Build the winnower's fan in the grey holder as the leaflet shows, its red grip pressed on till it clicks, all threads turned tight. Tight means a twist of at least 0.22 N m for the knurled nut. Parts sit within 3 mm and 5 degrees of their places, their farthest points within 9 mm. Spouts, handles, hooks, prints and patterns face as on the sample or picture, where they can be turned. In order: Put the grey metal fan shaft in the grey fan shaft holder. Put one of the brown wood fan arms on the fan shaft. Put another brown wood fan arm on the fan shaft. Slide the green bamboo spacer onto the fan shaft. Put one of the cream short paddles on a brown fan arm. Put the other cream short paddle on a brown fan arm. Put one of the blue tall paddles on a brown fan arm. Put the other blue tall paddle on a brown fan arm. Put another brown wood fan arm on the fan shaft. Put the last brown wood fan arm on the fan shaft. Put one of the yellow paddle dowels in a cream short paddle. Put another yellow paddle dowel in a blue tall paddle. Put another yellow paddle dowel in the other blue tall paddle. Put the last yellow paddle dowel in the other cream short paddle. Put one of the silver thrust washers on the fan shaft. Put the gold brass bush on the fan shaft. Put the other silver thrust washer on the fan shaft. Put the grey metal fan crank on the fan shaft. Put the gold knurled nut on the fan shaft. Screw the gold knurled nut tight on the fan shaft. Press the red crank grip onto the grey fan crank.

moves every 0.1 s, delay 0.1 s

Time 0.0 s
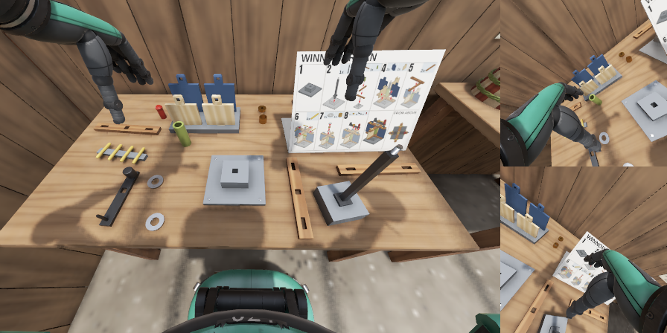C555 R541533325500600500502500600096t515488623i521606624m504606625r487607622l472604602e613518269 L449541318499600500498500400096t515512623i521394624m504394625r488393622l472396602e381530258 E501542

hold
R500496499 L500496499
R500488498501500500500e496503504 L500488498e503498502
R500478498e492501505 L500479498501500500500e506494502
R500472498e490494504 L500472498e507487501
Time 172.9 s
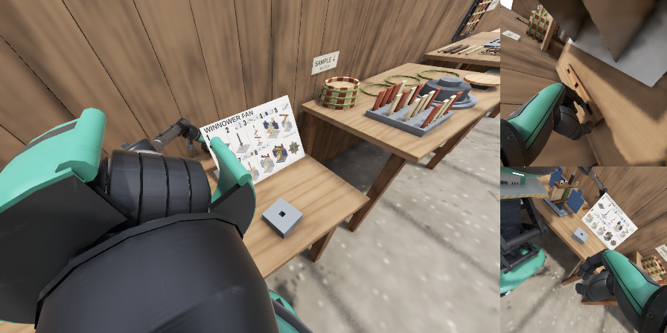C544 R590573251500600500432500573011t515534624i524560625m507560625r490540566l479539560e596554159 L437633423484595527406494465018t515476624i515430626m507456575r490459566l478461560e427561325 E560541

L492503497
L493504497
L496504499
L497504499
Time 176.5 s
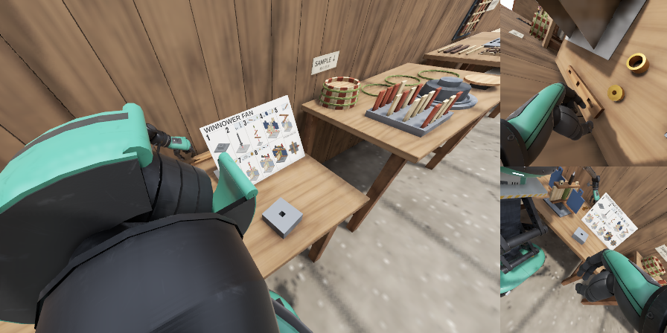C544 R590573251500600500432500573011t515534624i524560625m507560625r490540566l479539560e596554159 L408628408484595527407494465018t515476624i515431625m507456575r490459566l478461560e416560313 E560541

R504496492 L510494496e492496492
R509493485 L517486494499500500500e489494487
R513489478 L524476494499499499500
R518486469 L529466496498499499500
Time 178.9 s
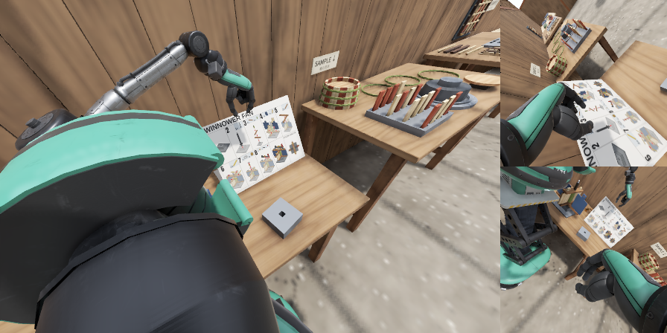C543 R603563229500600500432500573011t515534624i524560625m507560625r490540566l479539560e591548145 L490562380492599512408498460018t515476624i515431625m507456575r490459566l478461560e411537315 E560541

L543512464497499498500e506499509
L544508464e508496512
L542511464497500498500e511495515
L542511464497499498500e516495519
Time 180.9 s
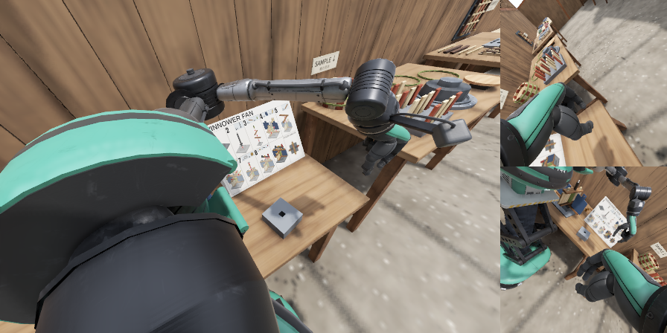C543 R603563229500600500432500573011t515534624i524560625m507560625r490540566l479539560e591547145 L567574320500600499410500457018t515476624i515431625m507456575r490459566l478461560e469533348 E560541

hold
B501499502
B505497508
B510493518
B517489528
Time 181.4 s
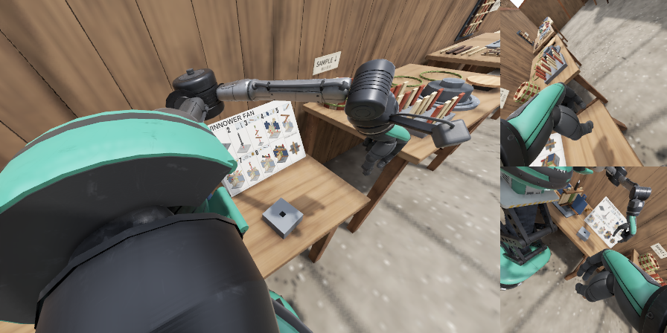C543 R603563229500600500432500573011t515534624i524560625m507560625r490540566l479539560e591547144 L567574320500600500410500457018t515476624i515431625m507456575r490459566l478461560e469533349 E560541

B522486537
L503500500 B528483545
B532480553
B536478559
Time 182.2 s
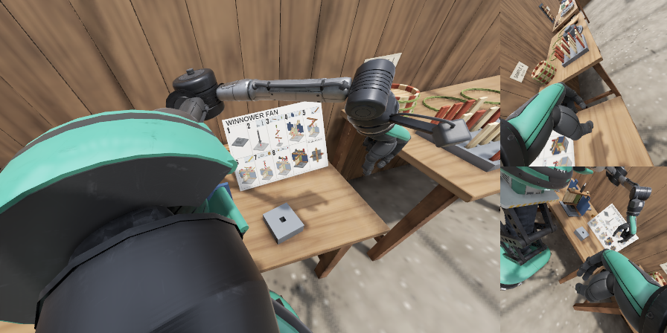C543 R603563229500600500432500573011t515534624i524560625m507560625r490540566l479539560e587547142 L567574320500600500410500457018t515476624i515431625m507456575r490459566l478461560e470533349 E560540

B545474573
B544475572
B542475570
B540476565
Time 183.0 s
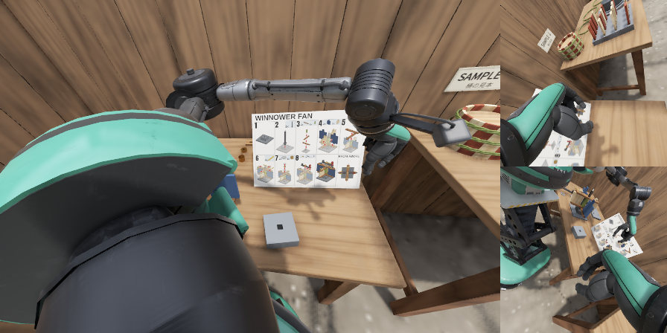C543 R603563229500600500432500573011t515534624i524560625m507560625r490540566l479539560e588547143 L567574320500600499410500457018t515476624i515431625m507456575r490459566l478461560e469533349 E560541

B518489529
B512492520
B506496510
hold
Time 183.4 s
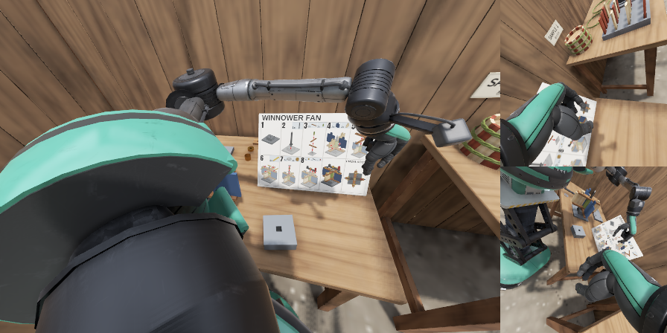C544 R603563229500600500432500573011t515534624i524560625m507560625r490540566l479539560e590547144 L567574320500600499410500457018t515476624i515431625m507456575r490459566l478461560e468533348 E560541

hold
hold
hold
hold
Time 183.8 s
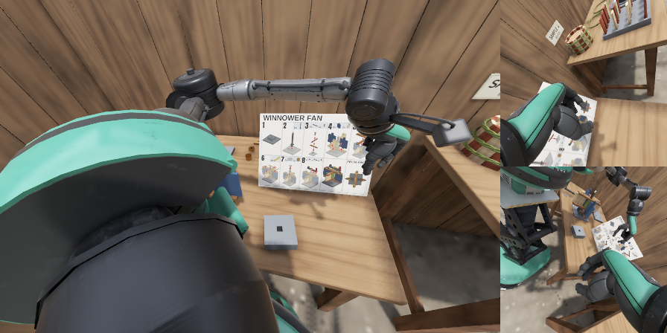C544 R603563229500600500432500573011t515534624i524560625m507560625r490540566l479539560e592547145 L567574320500600499410500457018t515476624i515431625m507456575r490459566l478461560e469533348 E560541

Li500499501
Lt500506501i501492502m499500506
Lt500517502i501482502m498492527
Lt500529500i504472499m497469544
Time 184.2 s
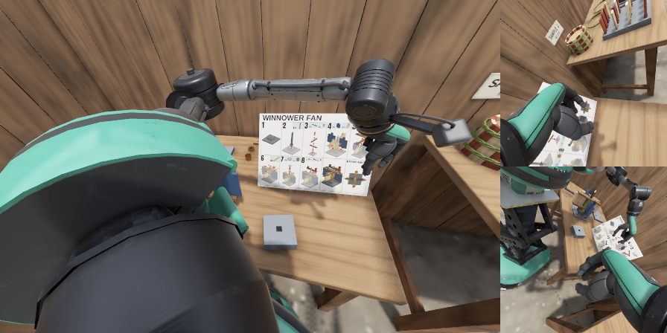C543 R603563229500600500432500573011t515534624i524560625m507560625r490540566l479539560e591547145 L567574320500600499410500457024t515479625i515425627m506457579r490459566l478461560e469533348 E560541

Lt500529498i507474497m499445541
Lt500520497i506483496m502449521
Li505493498m503468504
Lm502487499
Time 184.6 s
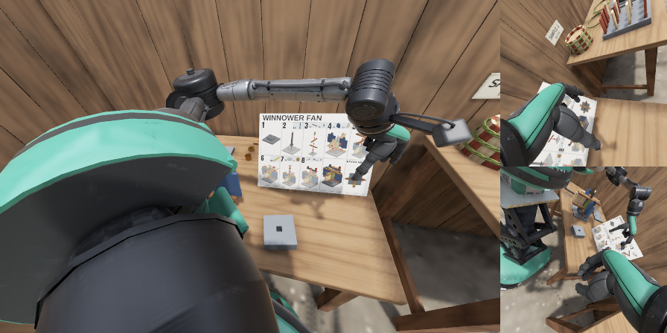C543 R603563229500600500432500573011t515534624i524560625m507560625r490540566l479539560e591547145 L567574320500600499410500457096t515511623i522396624m505401626r490459566l478461560e469533348 E560541

hold
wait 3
L500499501
L501497502500499499500
L501495505
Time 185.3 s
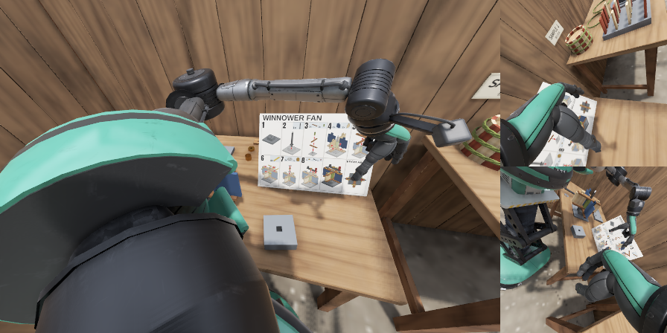C543 R603563229500600500432500573011t515534624i524560625m507560625r490540566l479539560e591547145 L567574320500600499410500457096t515512623i524394624m507394625r490459566l478461560e469533348 E560541

L502493507499498499500e499506500
L502492510499497498500e500509499
L502491513499496498500e497509500
L502488517499495497500e495508500
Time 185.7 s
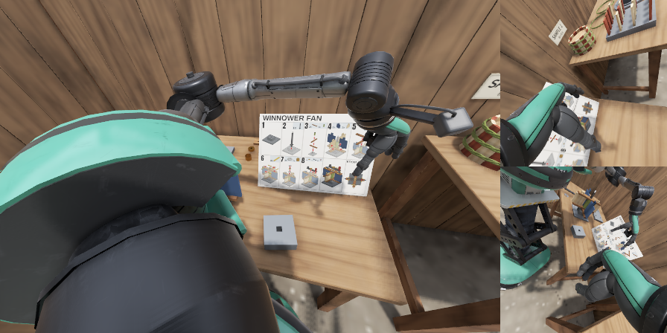C543 R603563229500600500432500573011t515534624i524560625m507560625r490540566l479539560e591547145 L568572323502600499411501455096t515512623i524394624m507394625r490459566l478461560e468535348 E560541

L501487519499494497500e497509499
L500486523499494497500e495510499
L498485526498493497500e493510499
L495485530498492497500e493511498
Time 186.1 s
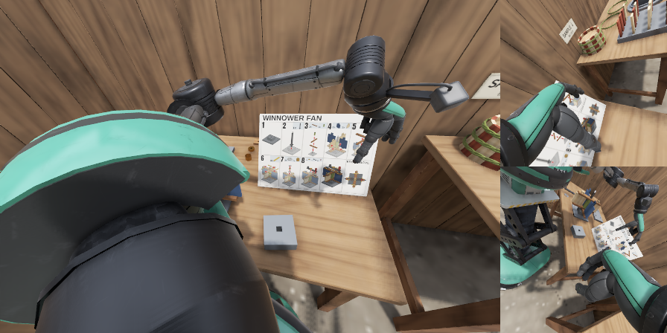C543 R603563229500600500432500573011t515534624i524560625m507560625r490540566l479539560e591547145 L568567331506600498415504448096t515512623i524394624m507394625r490459566l478461560e466538348 E560541

L492484533498491497500e491512498
L488484536498489497500e491511497
L485485538498489497500e489511497
L481485541498489498500e488509497
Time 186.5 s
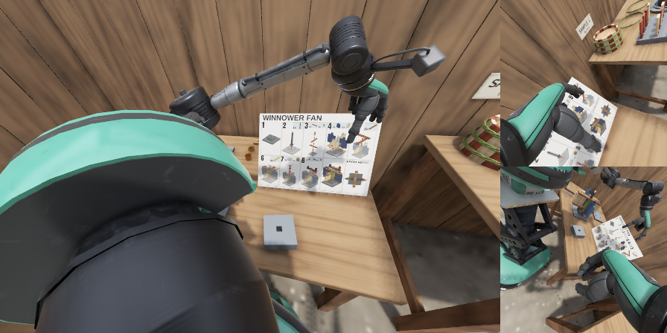C543 R603563229500600500432500573011t515534624i524560625m507560625r490540566l479539560e591547145 L566560344511599496422506437096t515512623i524394624m507394625r490459566l478461560e463543347 E560541

L477487542498488498500e487510496
L473487542498487499500e487509496
L470487542498487499500e487506496
L467488541498488499500e487505496
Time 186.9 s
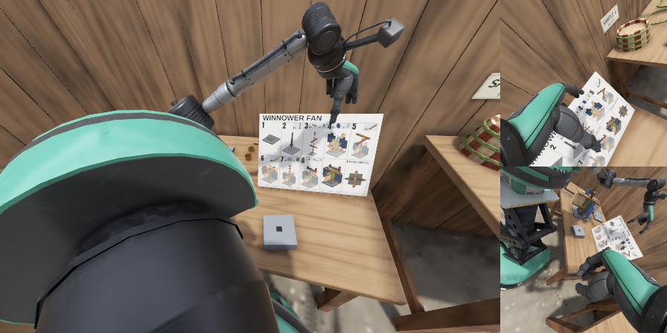C543 R603563229500600500432500573011t515534624i524560625m507560625r490540566l479539560e591547145 L557554361514599495434506425096t515512623i524394624m507394625r490459566l478461560e457546346 E560541

L464487539498488499500e486505495
L462488537498488500500e486504495
L461488534499488500500e486502495
L461489531499489500500e486501495
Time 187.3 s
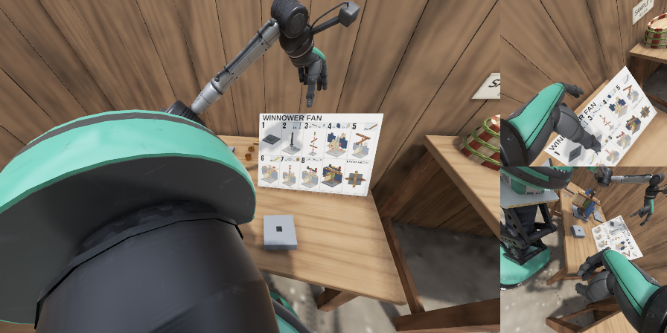C543 R603563229500600500432500573011t515534624i524560625m507560625r490540566l479539560e591547145 L543549377517598495448504415096t515512623i524394624m507394625r490459566l478461560e451549344 E560541

L462489527499490500500e486500495
L463490524499490501500e488498496
L465490521499491501500e488498496
L468490518499492501500e491497497
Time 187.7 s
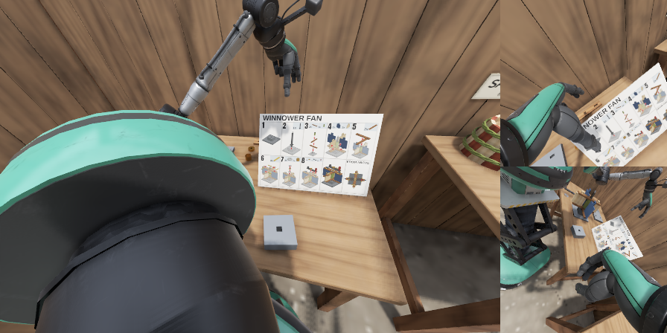C543 R603563229500600500432500573011t515534624i524560625m507560625r490540566l479539560e591547145 L528545388518598496461503408096t515512623i524394624m507394625r490459566l478461560e446549342 E560541

L471491514499493500500e491497497
L474491511500494500500e492497497
L478493509500495500500e492497497
L483494508500496501500e494496498
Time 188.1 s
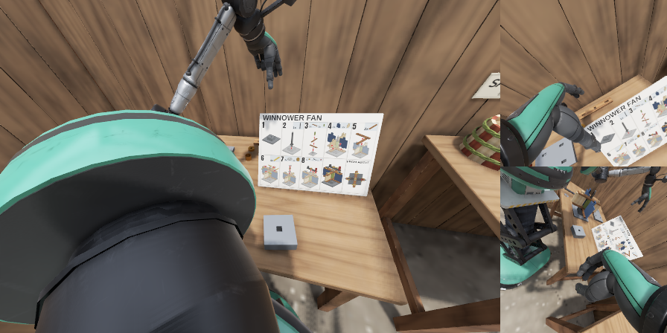C544 R603563229500600500432500573011t515534624i524560625m507560625r490540566l479539560e591547145 L516541395518598496470502405096t515512623i524394624m507394625r490459566l478461560e442548340 E560541

L488496505e497498499
L492497503500499500500e498499499
L496498502500499500500
hold
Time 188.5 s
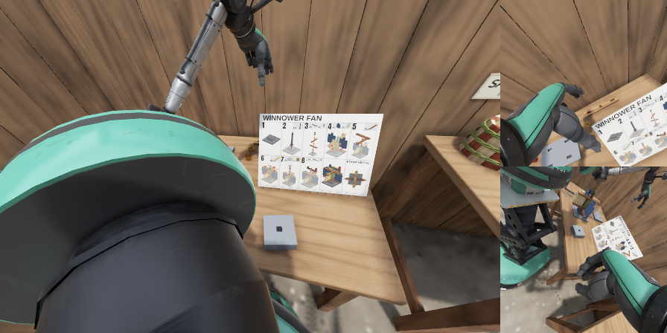C543 R603563229500600500432500573011t515534624i524560625m507560625r490540566l479539560e591547145 L510539397518598497474502404096t515512623i524394624m507394625r490459566l478461560e441548340 E560541

hold
L500500499
hold
R500497500e500504503 L499497499e503502501
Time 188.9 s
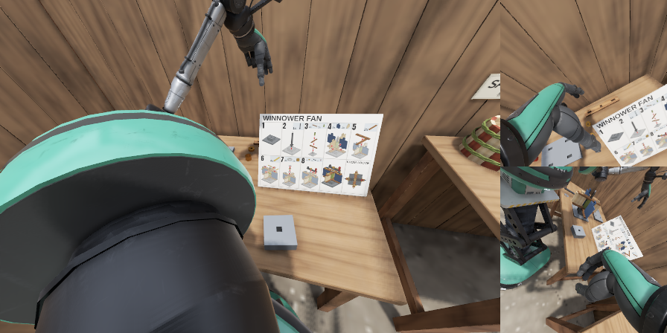C543 R603563229500600500432500573011t515534624i524560625m507560625r490540566l479539560e591547145 L510539397518598497474502403096t515512623i524394624m507394625r490459566l478461560e440548340 E560541

R499490500e499509509 L499490499e509501502
R499483500e498510514 L500484499e514497502
R500482500e497507515 L502482500e515495502
R500489499e497508514 L502489500e516499502
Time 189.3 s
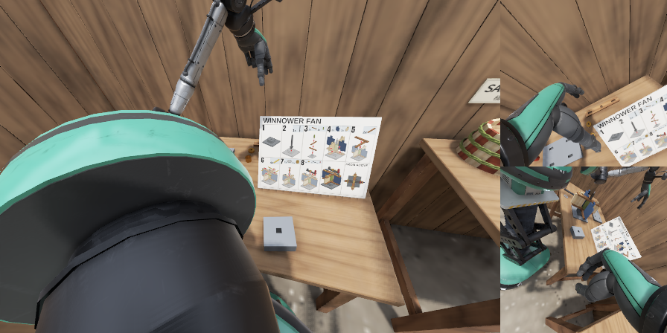C543 R604562230500600500432500573011t515534624i524560625m507560625r490540566l479539560e592552148 L511538398518598497475502403096t515512623i524394624m507394625r490459566l478461560e444550341 E560541

R500497500e498511512 L502497500499501500500e514505501
Le509505501
hold
hold
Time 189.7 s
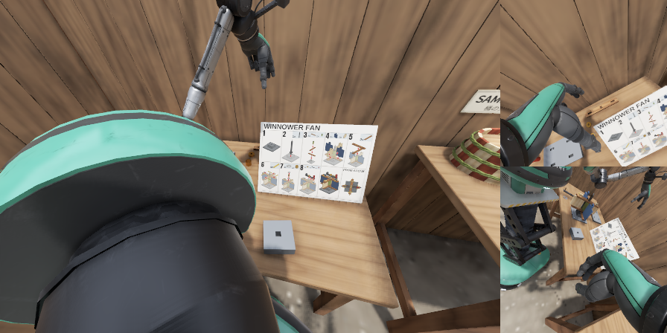C543 R605564231500600500432500573011t515534624i524560625m507560625r490540566l479539560e592560154 L512539399518598496474501403096t515512623i524394624m507394625r490459566l478461560e451555342 E560541

hold
B500500497
B501501485
B503502466
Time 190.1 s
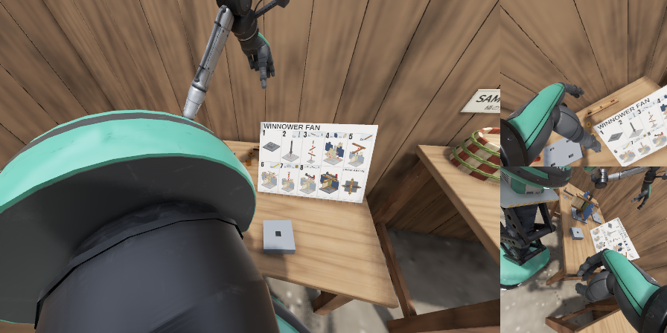C543 R605563231500600500432500573011t515534624i524560625m507560625r490540566l479539560e592559154 L512539399518598496474501403096t515512623i524394624m507394625r490459566l478461560e451555342 E560541

B505504449
B506504440
B506504440
B505503448
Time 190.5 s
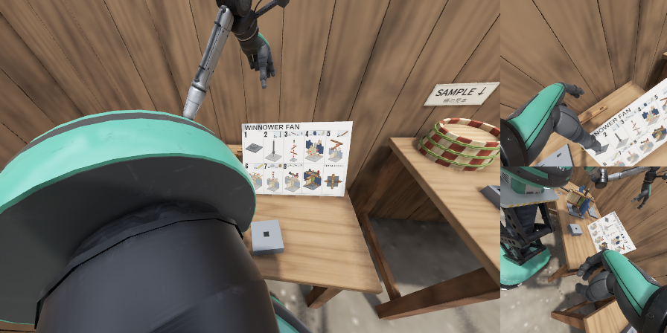C543 R605563231500600500432500573011t515534624i524560625m507560625r490540566l479539560e592559154 L512539399518598496474501403096t515512623i524394624m507394625r490459566l478461560e451555342 E560541

B503502463
L499499499 B502501483
hold
hold
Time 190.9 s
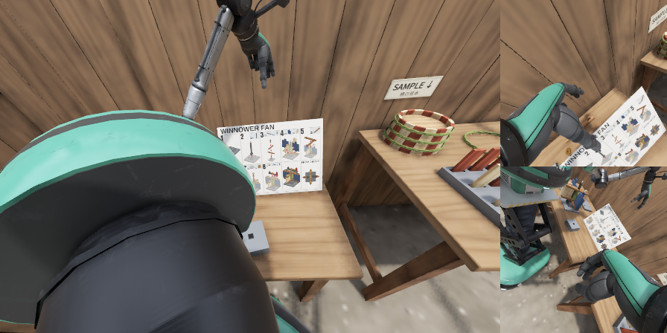C543 R605564231500600500432500573011t515534624i524560625m507560625r490540566l479539560e592559154 L512539399517598496474501403096t515512623i524394624m507394625r490459566l478461560e451555342 E560541

hold
hold
hold
L504501502t500495501i500510501m500506500
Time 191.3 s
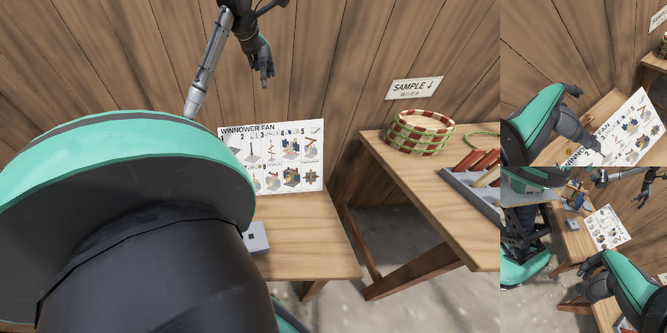C543 R605563231500600500432500573011t515534624i524560625m507560625r490540566l479539560e592559154 L512539398518598496474501403096t515512623i524394624m507394625r490459566l478461560e451555342 E560541

L510504504t500489501i500516501m500512500
L521507508500499500500t500486501i500514501m500513500
L532509512t500487500i500512500m500513500
L540513518500498500500t500488500i500511500m500512500
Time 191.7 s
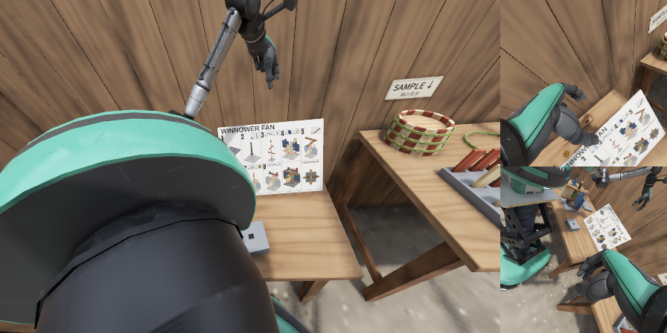C543 R605563231500600500432500573011t515534624i524560625m507560625r490540566l479539560e592559154 L518541401518598496474501403076t515499624i524410625m507407625r490459566l478461560e452553343 E560541

L545518522t500494500i500505500m500511500
L545523525501497499500t500494500i500504500m500505500
L541526527501497499500t500495500m500503500
L529530528t500497500
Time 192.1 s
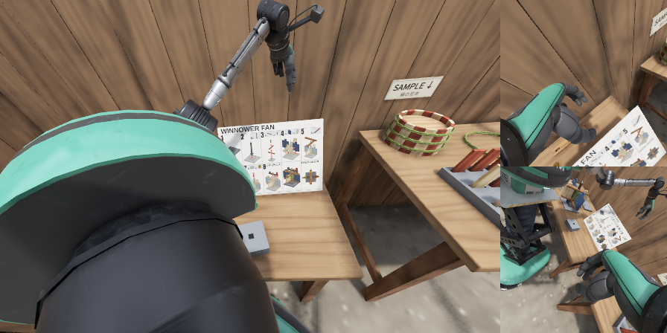C543 R605563231500600500432500573011t515534624i524560625m507560625r490540566l479539560e592559154 L535550410518598496478500403057t515490624i524419625m506418625r490459566l478461560e461549346 E560541

L514533527501498500500t501487499i500507499m500508499r500500498l501500498
L495537526501497500500t500498500i500501500m500501500r500500501l501500500
L481538525501497499500t500502500i500498500
L468538522501497499500r500500501l500500501
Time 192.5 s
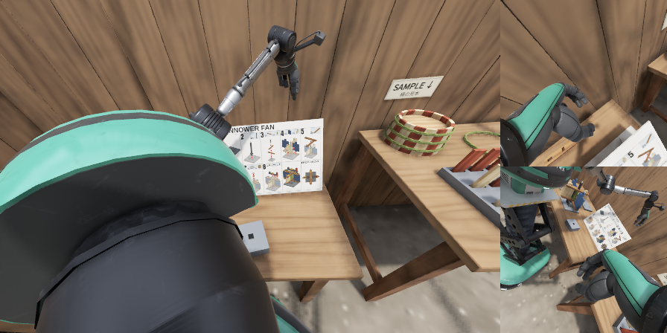C543 R605563231500600500432500573011t515534624i524560625m507560625r490540566l479539560e592559154 L538563421518598497481500402046t515483624i524423625m507422625r490460565l479461559e469552346 E560541

L460536518501497500500
L454534515500497500500t500501500
L453532513500497500500
L452530510500497500500
